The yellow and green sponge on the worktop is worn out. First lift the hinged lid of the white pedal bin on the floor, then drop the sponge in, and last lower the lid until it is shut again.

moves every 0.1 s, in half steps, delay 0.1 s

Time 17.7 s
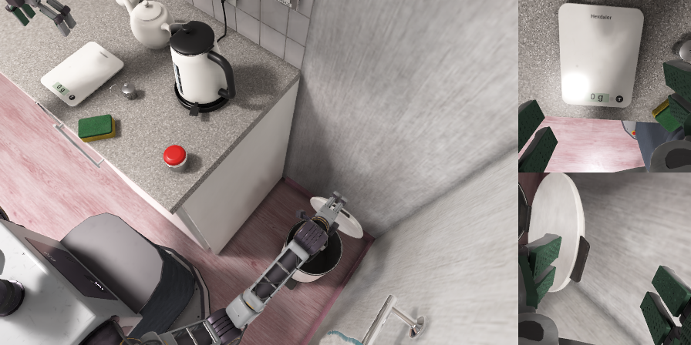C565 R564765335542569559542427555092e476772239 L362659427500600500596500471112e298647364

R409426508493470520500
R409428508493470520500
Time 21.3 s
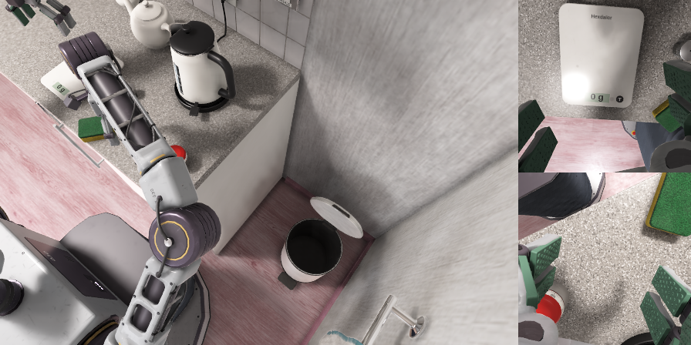C565 R410680364491599494480504598092e468649285 L361659427500600500596500471112e298646363

R400512529e429512539
R411512526e426514536
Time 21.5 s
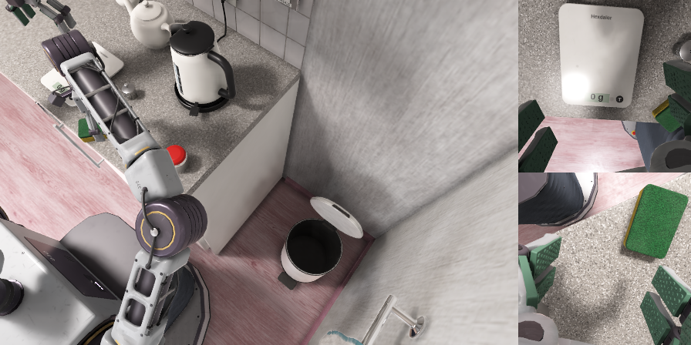C565 R399682368488599496479502598092e461649289 L361659427500600500596500471112e298646363

R431508521e436512528
R452508515
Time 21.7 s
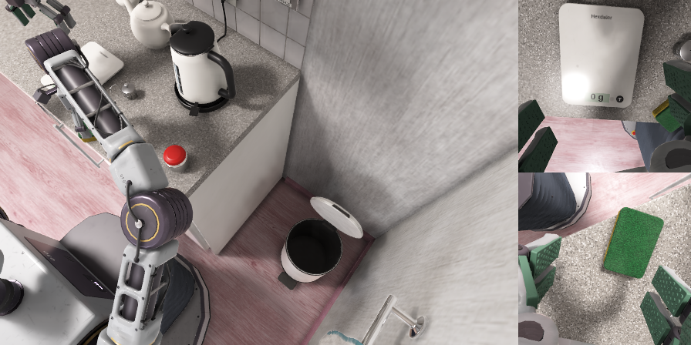C565 R389683371488599496478501598092e453650293 L361659427500600500596500471112e298646363

R477502507
hold
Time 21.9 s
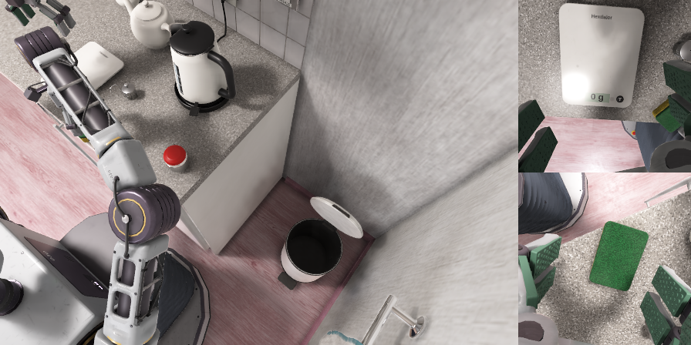C565 R384685373488599496478501598092e448651295 L361659427500600500596499471112e298646363

R501496497
hold
